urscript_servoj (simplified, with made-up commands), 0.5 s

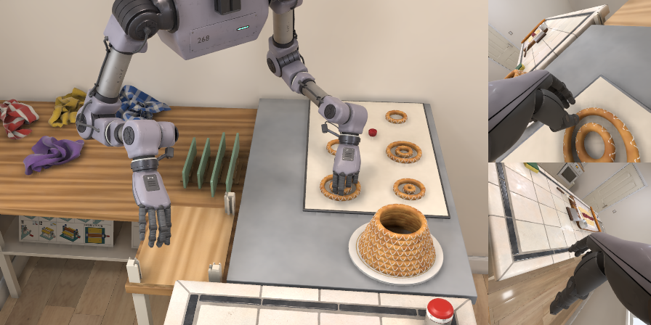R joints -20 22 135 -1 -79 9, 360 -379 252, 0 -29 -96, 100 0 0, 96, tips 15 -12 123, 26 105 124, 5 106 125, -16 106 122, -40 102 103. L joints -24 13 113 38 -61 -48, 303 251 58, 0 0 -100, -70 72 0, 20, tips 15 -29 125, 22 -64 125, 5 -64 126, -11 -40 66, -27 -38 59. Torso joints 717. Base. Camera 1443 -761 1253, -70 41 -59, 53 85 -3
right: servoj([-0.3472, 0.3914, 2.3536, -0.0195, -1.3791, 0.1509])
right: rq_move(0)
right: set_thumb([0.015, -0.012, 0.123])
right: set_index([0.026, 0.105, 0.124])
right: set_middle([0.005, 0.106, 0.125])
right: set_ring([-0.016, 0.106, 0.122])
right: set_little([-0.040, 0.102, 0.103])
left: servoj([-0.4220, 0.2259, 1.9663, 0.6692, -1.0689, -0.8398])
left: rq_move(201)
left: set_thumb([0.015, -0.029, 0.125])
left: set_index([0.022, -0.064, 0.125])
left: set_middle([0.005, -0.064, 0.126])
left: set_ring([-0.011, -0.040, 0.066])
left: set_little([-0.027, -0.038, 0.059])
set_torso([0.717])
set_base([0.000, 0.000, 0.0000])

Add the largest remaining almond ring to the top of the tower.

left: servoj([-0.4009, 0.1982, 1.8900, 0.6708, -1.0338, -0.8921])
left: rq_move(200)
left: set_index([0.022, -0.064, 0.126])
left: set_ring([-0.012, -0.040, 0.065])
